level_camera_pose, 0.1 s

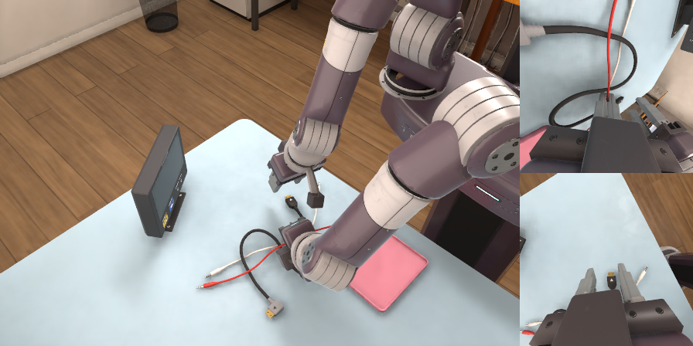R 48 706 615, -18 92 35, 89 0 46, 42. L 55 725 479, -18 73 66, -42 -66 62, 3. Base. Camera 762, 0 74 67, 100 1 0
R512676404482592535589500546042 L514681370482573566458434562003 B500500500

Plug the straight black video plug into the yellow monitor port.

R513677403483593533589501545042 L514681370482573566458434562000
